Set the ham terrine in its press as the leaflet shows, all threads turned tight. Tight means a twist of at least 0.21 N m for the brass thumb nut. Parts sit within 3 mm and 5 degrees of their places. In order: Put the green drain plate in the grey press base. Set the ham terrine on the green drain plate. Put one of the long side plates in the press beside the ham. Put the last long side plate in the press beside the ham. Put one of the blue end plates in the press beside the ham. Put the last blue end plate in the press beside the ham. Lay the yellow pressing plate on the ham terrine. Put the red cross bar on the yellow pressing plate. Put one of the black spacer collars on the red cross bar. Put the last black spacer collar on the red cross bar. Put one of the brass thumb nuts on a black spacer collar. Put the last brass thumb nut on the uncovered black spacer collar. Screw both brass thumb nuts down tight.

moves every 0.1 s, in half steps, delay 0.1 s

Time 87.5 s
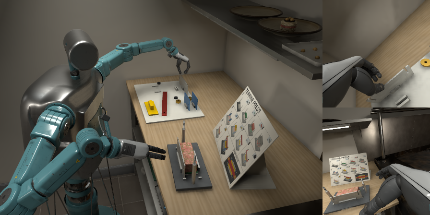C530 R487655447527565571593500464096t515488623i524605624m506606625e395667399 L532690697501600500403501477016t515469624i524438625m506438626e444644661

hold
L500500500499500502500
hold
hold
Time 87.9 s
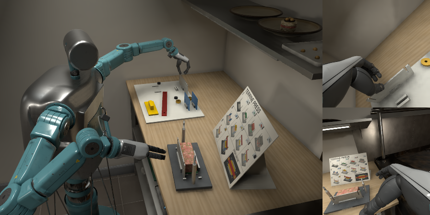C530 R487655447527565571593500464096t515488623i524605624m506606625e395667399 L532690697500600500403500476016t515469624i524438625m506438626e445644660

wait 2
L501500498
hold
L501498498
hold
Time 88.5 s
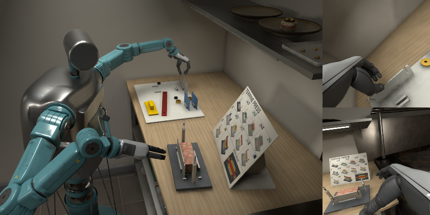C530 R487655447527565571593500464096t515488623i524605624m506606625e395667399 L532690697500600500403500476016t515469624i524438625m506438626e445644660

hold
hold
L504520500
L506540500
L506544500
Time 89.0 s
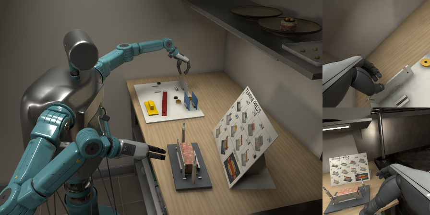C530 R487655447527565571593500464096t515488623i524605624m506606625e395667399 L533692697500600500403500476016t515469624i524438625m506438626e446645660

L504538502
L502530501
L500524500t500497500i500503500m500503500
L500516500t500495500i500505500m500505500
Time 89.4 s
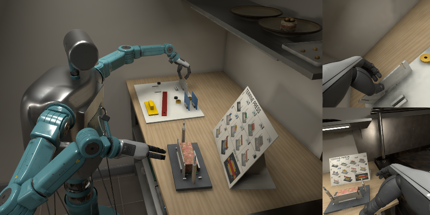C530 R487655447527565571593500464096t515488623i524605624m506606625e395667399 L533700697500600500403500477016t515469624i524438625m506438626e447647660

L500512500t500495500i500505500m500505500
Lt500495500i500505500m500506500
Lt500495500i500505500m500506500
Lt500495500i500505500m500506500
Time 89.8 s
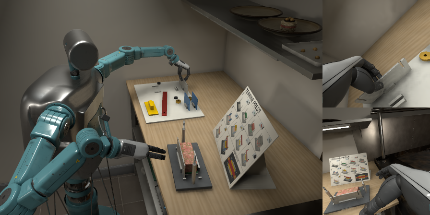C530 R487655447527565571593500464096t515488623i524605624m506606625e395667399 L533702697500600500403500476003t515463625i524444626m506444626e447648660

Lt500499499i499501499m500501499
Lt500494498i499502499m500502498
Lt501488496i498504498m500504497
Lt501486495i499505498m500506497
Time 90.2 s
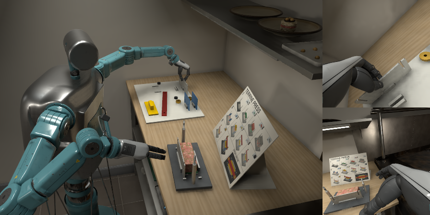C530 R487655447527565571593500464096t515488623i524605624m506606625e395667399 L533702697500600500403500477001t515462624i524446625m506446625e447648660

Li499506498
L500496500m499507497
L500482500
L501462498
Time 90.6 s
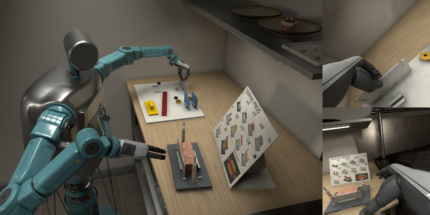C530 R487655447527565571593500464096t515488623i524605624m506606625e395667399 L533701697500600500403500477000t515460624i524446625m507446625e447647660

L503436488
L508416475
L516414450
L523424423
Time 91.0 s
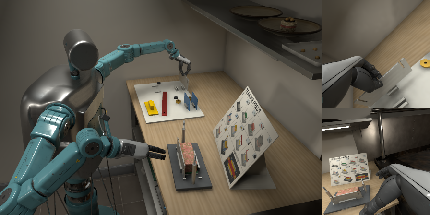C530 R487655447527565571593500464096t515488623i524605624m506606625e395667399 L535687693500600500403500476000t515460624i524446625m506446626e445643660

L526440405500502500500
L526452398e505482498
L524466393499502502500e513484494
L522472388499502502500e516486492
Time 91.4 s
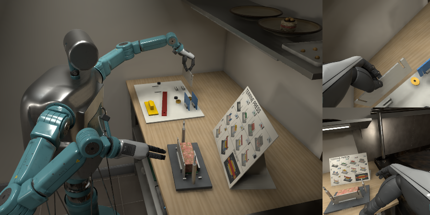C530 R487655447527565571593500464096t515488623i524605624m506606625e395667399 L540675673500600500403500477000t515460624i524446625m506446626e446640659

L521480385e519490490
L521482385500504500500e525488486
L518488386e528488483
L516490386e532486479
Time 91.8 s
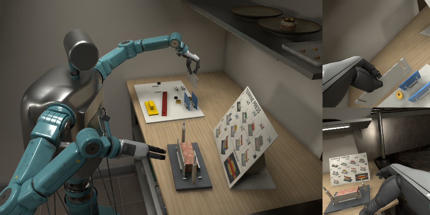C530 R487655447527565571593500464096t515488623i524605624m506606625e395667399 L544671649500600501402500479000t515460624i524446625m506446626e452637656

L512494384497502501500e536486476
L510496385497504501500e539486473
L510498385
L508500385500502500500
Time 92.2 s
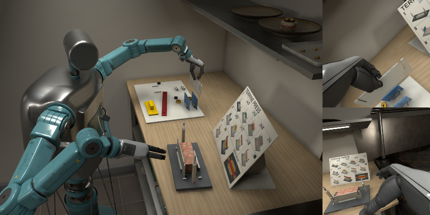C530 R487655447527565571593500464096t515488623i524605624m506606625e395667399 L547670624499600500402499481000t515460624i524446625m506446626e460635651

L506502384500502500500
L504502383e549484453
L502504384499502502500e547482448
L500506383499504502500e544486445
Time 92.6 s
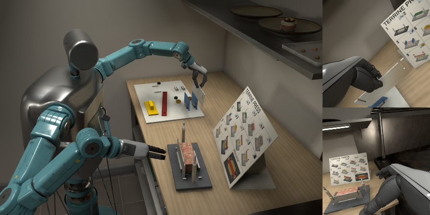C530 R487655447527565571593500464096t515488623i524605624m506606625e395667399 L548671599499600500402499482000t515460624i524446625m506446626e470632641

L499508385e547490437
L499508385498502499500e544492434
L496510386e541494430
L493512385500502500500e540496423
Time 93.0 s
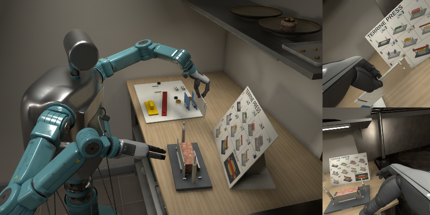C530 R487655447527565571593500464096t515488623i524605624m506606625e395667399 L548673575499600499401498484000t515460624i524446625m506446626e479630626

L490516386500504500500e537498420
L490516386e533498414
L490516386e527500412
L486516386500502500500e522504408
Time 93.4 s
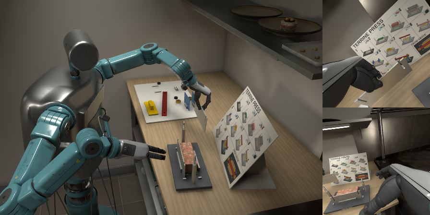C530 R487655447527565571593500464096t515488623i524605624m506606625e395667399 L546676550498600500401498485000t515460624i524446625m506446626e486629608

L483522387500504500500e517506405
L482524389
L480528390
L478532394500502500500
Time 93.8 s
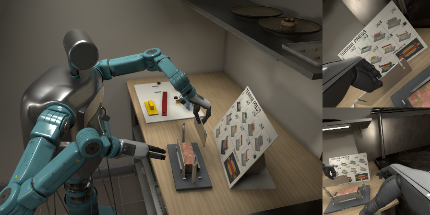C530 R487655447527565571593500464096t515488623i524605624m506606625e395667399 L543681526498600500401498487000t515460624i524446625m506446626e489632588

L479532407
L481534425498502499500
L486532454e497532460
L494528478e501536481
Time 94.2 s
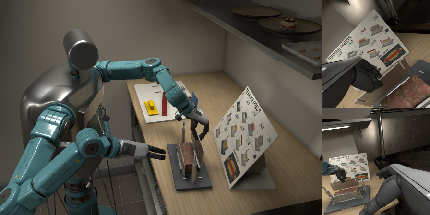C530 R487655447527565571593500464096t515488623i524605624m506606625e395667399 L538688508498600500401498488000t515460624i524446625m506446626e488638573

L500516496e503522493
L500504500e502506496
Le501502503
hold
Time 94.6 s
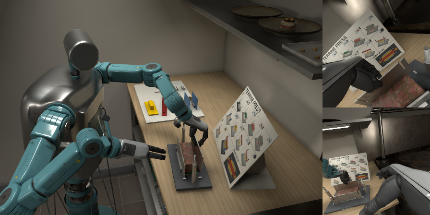C530 R487655447527565571593500464096t515488623i524605624m506606625e395667399 L538691506498600499401498488000t515460624i524446625m506446626e488641573

hold
hold
hold
hold
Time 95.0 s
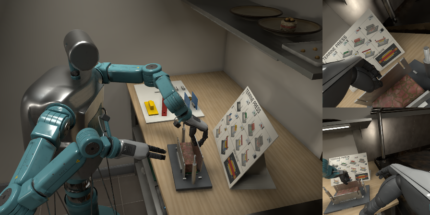C530 R487655447527565571593500464096t515488623i524605624m506606625e395667399 L538691506498600499401498488000t515460624i524446625m506446626e488641573

L499500502502500501500
hold
hold
hold
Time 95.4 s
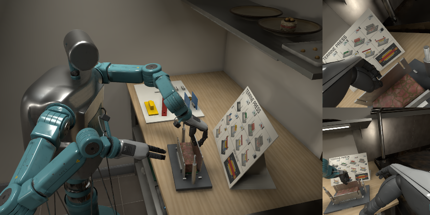C530 R487655447527565571593500464096t515488623i524605624m506606625e395667399 L538691507498600500401498488000t515460624i524446625m506446626e488641573

L493502497504502491500
L486508497509504484500
L488510497e501516498
L496512498e500524500
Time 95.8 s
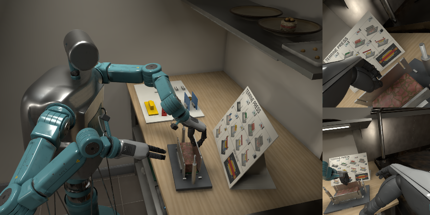C530 R487655447527565571593500464096t515488623i524605624m506606625e395667399 L536692506505600504401505490000t515460624i524446625m506446626e488642573

L500514500500500500500
L502512501
L503508499
L504506500
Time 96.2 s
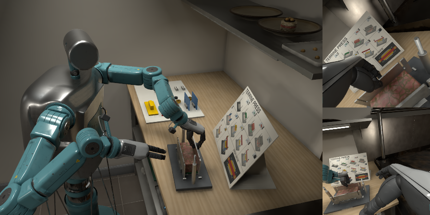C530 R487655447527565571593500464096t515488623i524605624m506606625e395667399 L536695506505600504401506490000t515460624i524446625m506446626e488645573

L502510501
L500512500
L499510497
L500506496
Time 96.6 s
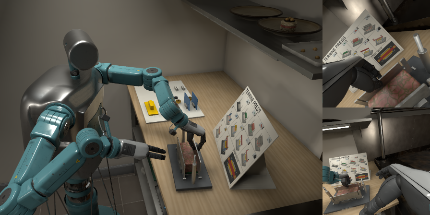C530 R487655447527565571593500464096t515488623i524605624m506606625e395667399 L537697506505600504401506490000t515460624i524446625m506446626e488646572

L498504495
L498502495
L499502497498500499500
L499504502496500498500
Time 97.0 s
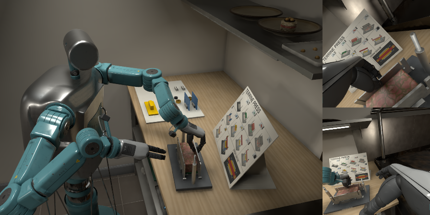C530 R487655447527565571593500464096t515488623i524605624m506606625e395667399 L536698505505600504401506490000t515460624i524446625m506446626e488647572

L498506506496500498500
L498506506496500500500
hold
hold
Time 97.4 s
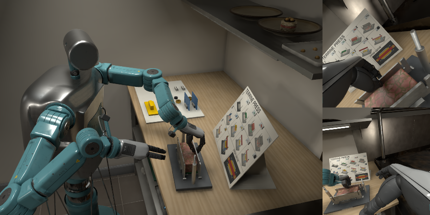C530 R487655447527565571593500464096t515488623i524605624m506606625e395667399 L536700506506600501401506490000t515460624i524446625m506446626e488648574

hold
Lt501489496m499508496
hold
L501500498
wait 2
L500500500
hold
Lt501491497i499504498m500505497
Lt500497499i500501499m500502499
Lt500501500i500499500m500499500
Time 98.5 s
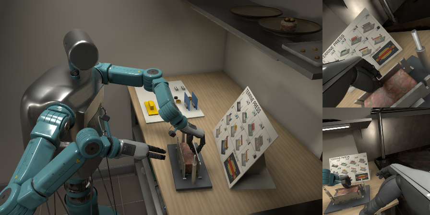C530 R487655447527565571593500464096t515488623i524605624m506606625e395667399 L536700506506600501401506490000t515461624i524446625m506446625e488648574

L500498500i500499500m500499500
L500492500t500502500i500498500m500498500
L500478500t500503500i500498500m500498500
L500464506498500499500t500506500i500494500m500494500
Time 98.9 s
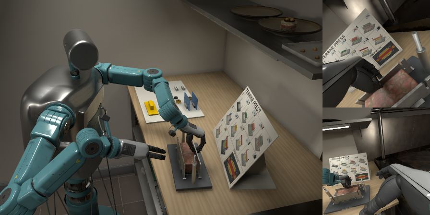C530 R487655447527565571593500464096t515488623i524605624m506606625e395667399 L536698506506600501401506490005t515463624i524444625m506444626e488647574

L508456529496500500500t500505500i500494500m500494500
L520454558492498499500
L528462585489498500500e509480594
L530470603487498501500e504486612
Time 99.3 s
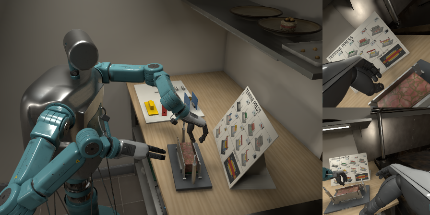C530 R487655447527564571593500464096t515488623i524605624m506606625e395667399 L540689516506600495401506489015t515468624i524438625m506438626e490643586

L526474612485498500500e495496619
L523480613483498500500e485504621
L519484613483498500500e476508618
L516488614485496500500e465510613
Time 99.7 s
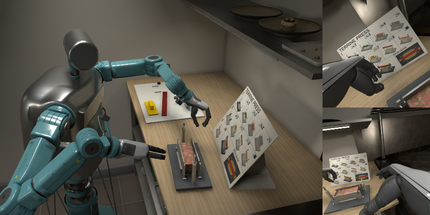C530 R487655447527564571593500464096t515488623i524605624m506606625e395667399 L545684540507598483401505487015t515468624i524438625m506438626e487643612

L514488616485496500500e457508606
L509490616483498500500e451510601
L507494617483498500500e444512596
L505494616483496500500e439510587
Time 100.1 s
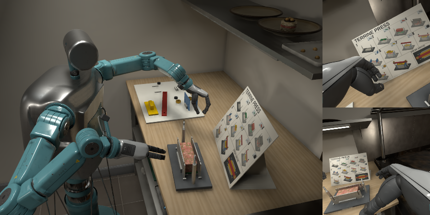C530 R487655447527564571593500464096t515488623i524605624m506606625e395667399 L547682564508596472401503484015t515468624i524438625m506438626e477645634

L500494617483496500500e433510581
L496496617484498498500e429508573
L494498616484498498500
L489500617483498500500
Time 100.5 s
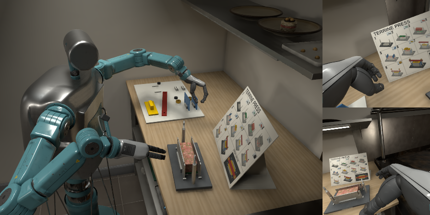C530 R487655447527564571593500464096t515488623i524605624m506606625e395667399 L547681589510591460402503482015t515468624i524438625m506438626e462647650

L485504617483496500500
L483504616484496498500
L479506615484498498500
L476508613484498498500
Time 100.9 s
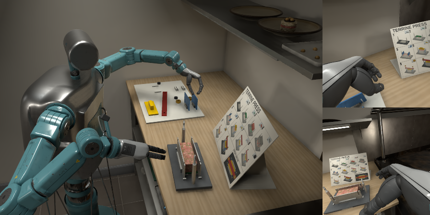C530 R487655447527564571593500464096t515488623i524605624m506606625e395667399 L543681613512585449402501479015t515468624i524438625m506438626e446648660

L472514612484496498500
L470518606486496498500
L469524593486498498500
L473530573487500499500
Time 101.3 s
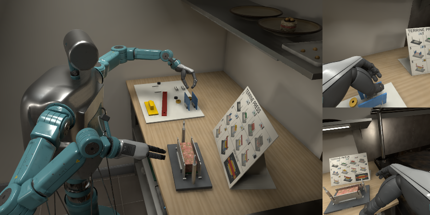C530 R487655447527564571593500464096t515488623i524605624m506606625e395667399 L537684635515579440403500477015t515468624i524438625m506438626e434648664

L483532543
L491528516497500501500
L497518501
hold
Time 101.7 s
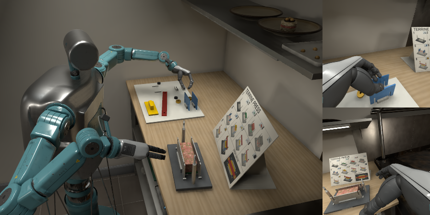C530 R487655447527565571593500464096t515488623i524605624m506606625e395667399 L534690641515576437403500477015t515468624i524438625m506438626e432648665

hold
hold
hold
hold
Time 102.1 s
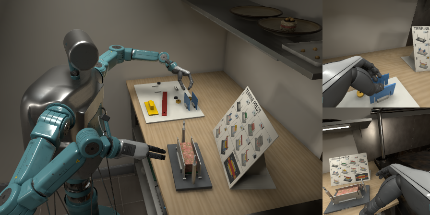C530 R487655447527565571593500464096t515488623i524605624m506606625e395667399 L534690641515577437403500477015t515468624i524438625m506438626e432648665

L501498498
hold
hold
L501500498
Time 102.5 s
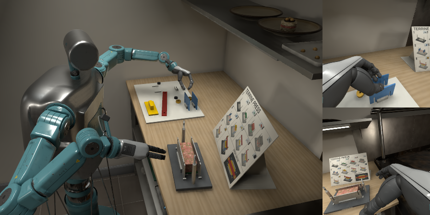C530 R487655447527565571593500464096t515488623i524605624m506606625e395667399 L534690640514577437403499477015t515468624i524438625m506438626e432648665

hold
hold
L501514498
L503534493501500498500
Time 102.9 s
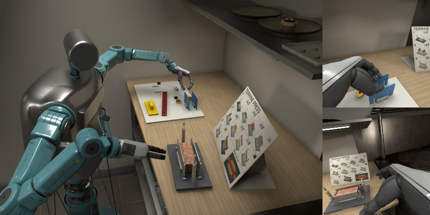C530 R487655447527565571593500464096t515488623i524605624m506606625e395667399 L534691640514577437403500477015t515468624i524438625m506438626e432648665

L505546489
L505544489
L504538491
L501530492m500501499
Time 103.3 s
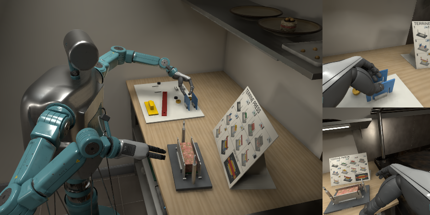C530 R487655447527565571593500464096t515488623i524605624m506606625e395667399 L535700638515577437403500477015t515468624i524438625m506438626e434650664

L500522494t500495500i499505500m500506499
L502514494m500505500
L502508496i500505500m500504500
L500504500t500496500i500505500m500505500
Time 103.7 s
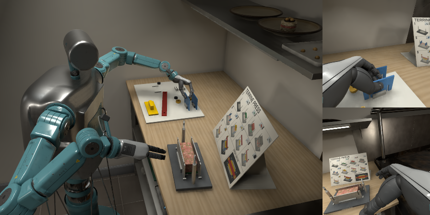C530 R487655447527565571593500464096t515488623i524605624m506606625e395667399 L536703637515577437403500477006t515464624i524442625m506443625e435651664

Lt500496500i500505500m500505500
Lt500496500i500505500m500505500
Lt500498499i500501499m500501499
Lt501492497i499503498m500502498
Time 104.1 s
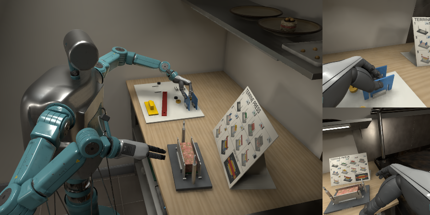C530 R487655447527565571593500464096t515488623i524605624m506606625e395667399 L536703637515577438403500477001t515463625i524446626m506447626e435651664

Lt501487495i498504498m499504497
Li498505498m499505497
Lt501488496i499506498m499506497
Lm500506497
